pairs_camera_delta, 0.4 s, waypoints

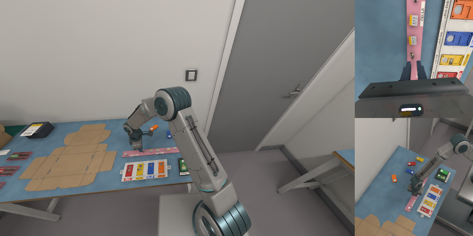R -242 205 781, 0 74 68, 22 66 -72, 15. Base. Camera 734, 0 -73 -68

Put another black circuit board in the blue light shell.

position x=+0 y=+6 z=+11 rotation rx=+0.2 ry=-0.3 rz=-0.2 | base forward=+0 left=+0 turn_left=+0.0
